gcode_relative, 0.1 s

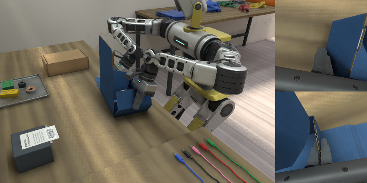R 433 -114 37, 66 -3 -75, -4 -100 0, 2. L 413 179 82, 33 1 -94, -1 -100 -1, 0. Base. Camera 731 882 607, -36 -78 -51, -91 41 1

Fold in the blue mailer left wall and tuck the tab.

T1 G91 G1 X0.0 Y0.0 Z0.0 A0.0 B0.0 C0.0 S0.1
T2 G91 G1 X-0.9 Y-9.5 Z5.4 A0.0 B-2.8 C0.0 S0.3
